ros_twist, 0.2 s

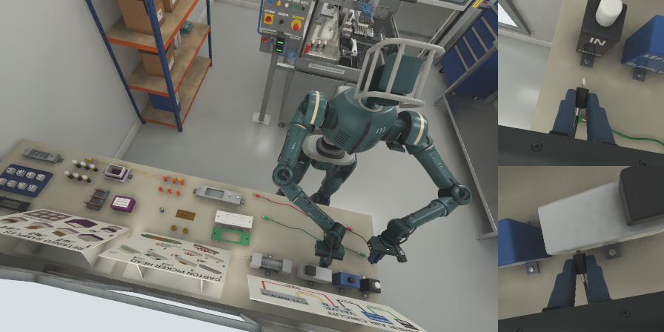R 595 -19 55, 41 13 -90, -2 -99 -15, 15. L 539 193 81, 43 -1 -90, 1 -100 2, 15. Base. Camera 814 -428 1099, -52 0 -85, -18 98 10

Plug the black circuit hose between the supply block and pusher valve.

right_twist: {linear: {x: 0.022, y: 0.000, z: 0.001}, angular: {x: 0.00, y: 0.00, z: 0.00}}
right_gripper: {position: 0.000}
left_twist: {linear: {x: 0.000, y: 0.000, z: 0.000}, angular: {x: 0.00, y: 0.00, z: 0.00}}
left_gripper: {position: 0.000}
cmd_vel: {linear: {x: 0.000, y: 0.000}, angular: {z: 0.00}}
